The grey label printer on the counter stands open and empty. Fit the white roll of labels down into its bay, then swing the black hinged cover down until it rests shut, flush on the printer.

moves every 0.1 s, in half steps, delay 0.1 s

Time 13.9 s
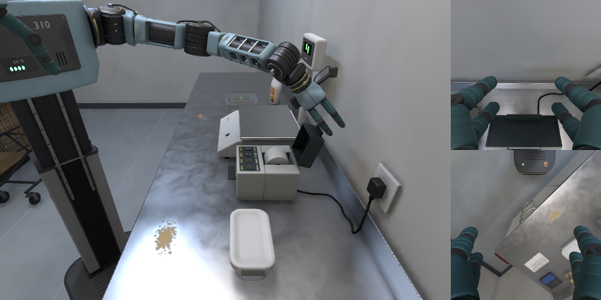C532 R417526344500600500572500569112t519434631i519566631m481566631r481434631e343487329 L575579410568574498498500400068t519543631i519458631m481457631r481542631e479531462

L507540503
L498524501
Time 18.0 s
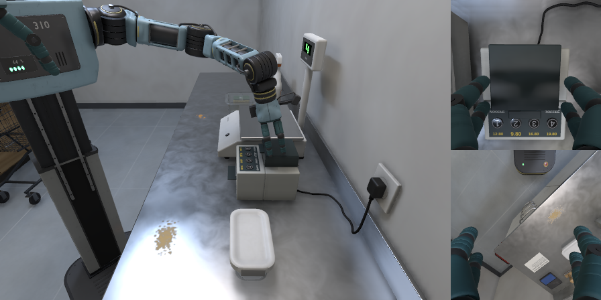C532 R417526344500600500572500569112t519434631i519566631m481566631r481434631e343487329 L536593411524597499497500400098t519559632i519444632m481437631r481562631e479534475

L451416503m500505502r500495502
L450428501t500501500m500508503
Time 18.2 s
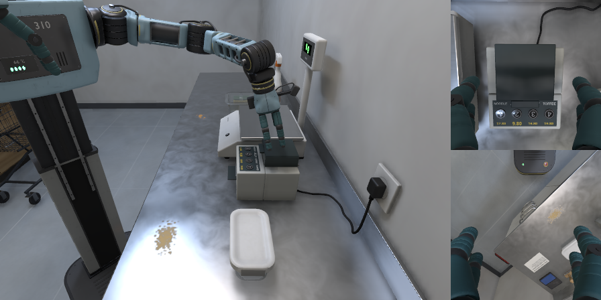C532 R417526344500600500572500569112t519434631i519566631m481566631r481434631e343487329 L534586411525597499497500400111t519565631i519435631m481425628r481575628e479531477

L454444501m500505502r500494502
L466460500
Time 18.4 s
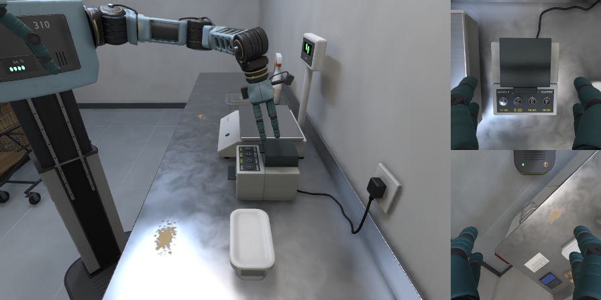C532 R416526345500600500572500569112t519434631i519566631m481566631r481434631e343487329 L529580411525597499497500400111t519566631i519434631m481431630r481569630e479529480

L473474500
L484486501
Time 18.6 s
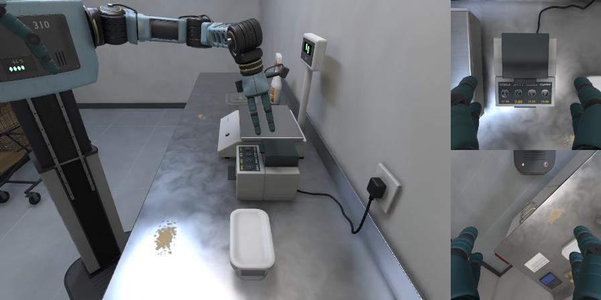C532 R416526344500600500572500569112t519434631i519566631m481566631r481434631e343487329 L526576411525597499497500400111t519566631i519434631m481433631r481567631e479528481

hold
L494496502
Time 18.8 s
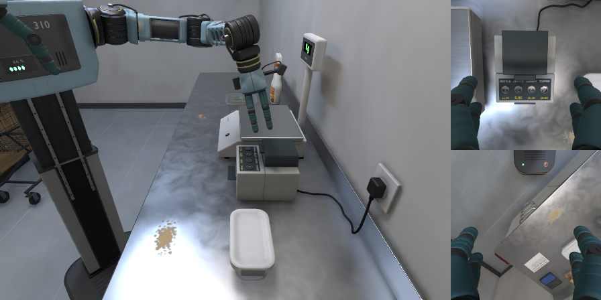C532 R417526344500600500572500569112t519434631i519566631m481566631r481434631e343487329 L525574411525597499498500400111t519566631i519434631m481434631r481567631e479528481

hold
hold
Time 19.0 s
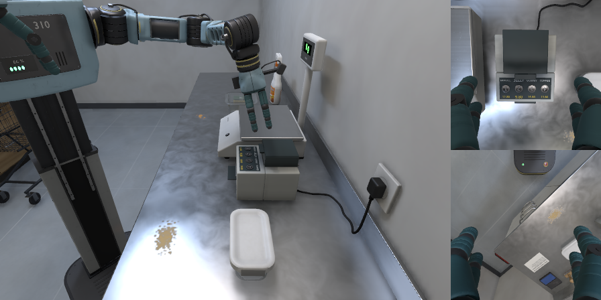C532 R417526344500600500572500569112t519434631i519566631m481566631r481434631e343487329 L524574411525597499498500400111t519566631i519434631m481434631r481567631e479528482

hold
hold
L499500498
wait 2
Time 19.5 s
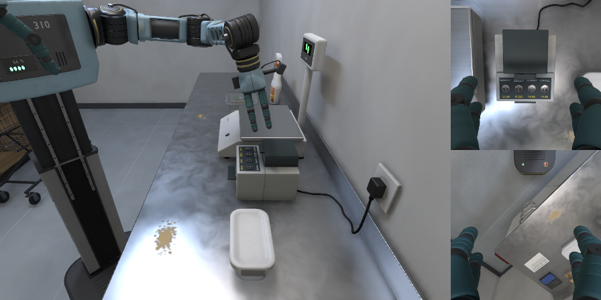C532 R417526344500600500572500569112t519434631i519566631m481566631r481434631e343487329 L524574411525597499498500400111t519566631i519434631m481434631r481567631e479528481

hold
hold
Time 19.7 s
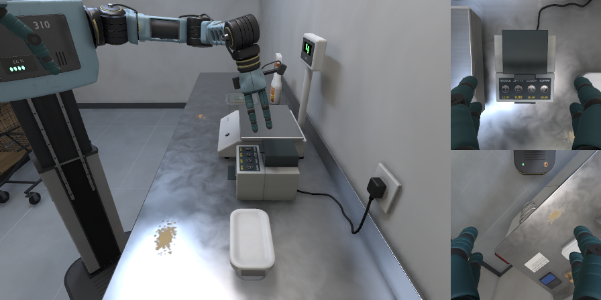C532 R417526344500600500572500569112t519434631i519566631m481566631r481434631e343487329 L525574411525597499498500400111t519566631i519434631m481434631r481567631e479528481

hold
hold
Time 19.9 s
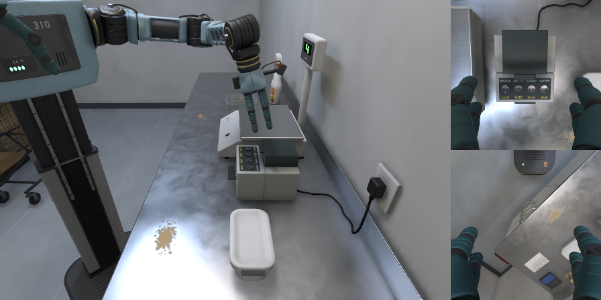C532 R417526344500600500572500569112t519434631i519566631m481566631r481434631e343487329 L525574411525597499498500400111t519566631i519434631m481434631r481567631e479528481

hold
hold
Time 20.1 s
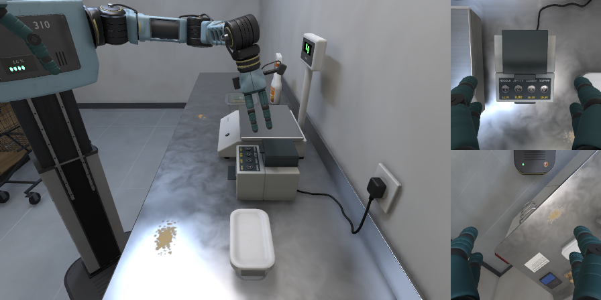C532 R417526344500600500572500569112t519434631i519566631m481566631r481434631e343487329 L525574411525597499498500400111t519566631i519434631m481434631r481567631e479528481

hold
hold
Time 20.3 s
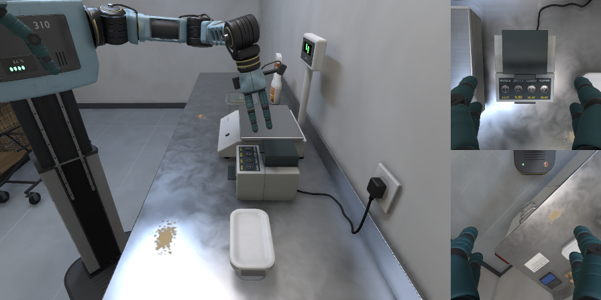C532 R417526344500600500572500569112t519434631i519566631m481566631r481434631e343487329 L525574411525597499498500400111t519566631i519434631m481434631r481567631e479528481

done
